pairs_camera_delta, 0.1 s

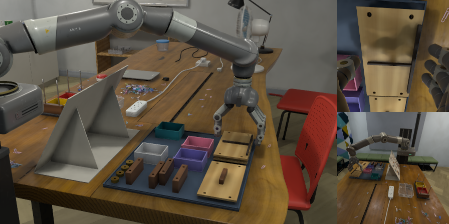R 242 75 1331, -1 94 35, 95 11 -29, 117, tips 0 -71 176, 30 69 178, 0 69 178, -30 69 178. Base. Camera 609, 0 -94 -35

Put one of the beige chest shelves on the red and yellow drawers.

position x=-1 y=+11 z=+5 rotation rx=+0.5 ry=+0.2 rz=-0.5 grip=+1 thumb thumb_x=+0 thumb_y=+0 thumb_z=+0 index index_x=+0 index_y=+0 index_z=+0 middle middle_x=+0 middle_y=+0 middle_z=+0 ring ring_x=+0 ring_y=+0 ring_z=+0 | base forward=+0 left=+0 turn_left=+0.0
